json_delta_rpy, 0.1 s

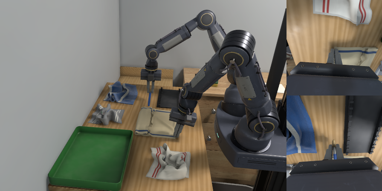R 529 -203 68, 0 0 -100, -100 -5 0, 12. L 375 125 20, 21 0 -98, 98 -1 21, 2. Base. Camera 418 1105 706, 10 -88 -46, -99 -13 2

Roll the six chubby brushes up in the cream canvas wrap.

{"right": {"position": {"x": 3.4, "y": -12.9, "z": -0.8}, "grip": 0.06}, "left": {"grip": 0.00}}
